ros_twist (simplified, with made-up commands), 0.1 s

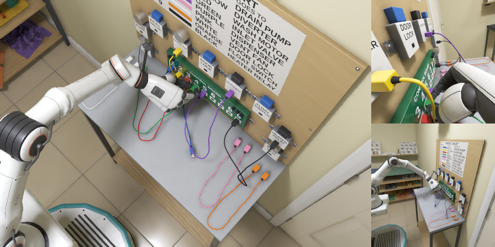R 841 -7 124, 72 -10 -69, -13 -99 0, 0, tips 17 55 175, 22 88 178, 9 63 90, -14 61 80, -32 59 73. Base. Camera 362 -459 1368, 27 27 -92, 69 -72 -1

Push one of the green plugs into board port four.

twist: {linear: {x: -0.007, y: -0.001, z: 0.007}, angular: {x: 0.00, y: 0.00, z: 0.00}}
gripper: {position: 0.006}
thumb: {thumb_x: -0.006, thumb_y: -0.101, thumb_z: 0.017}
index: {index_x: -0.011, index_y: 0.078, index_z: 0.020}
middle: {middle_x: -0.005, middle_y: 0.005, middle_z: 0.031}
ring: {ring_x: 0.001, ring_y: -0.012, ring_z: 0.055}
little: {little_x: -0.001, little_y: -0.011, little_z: 0.044}
cmd_vel: {linear: {x: 0.004, y: 0.000}, angular: {z: 0.00}}
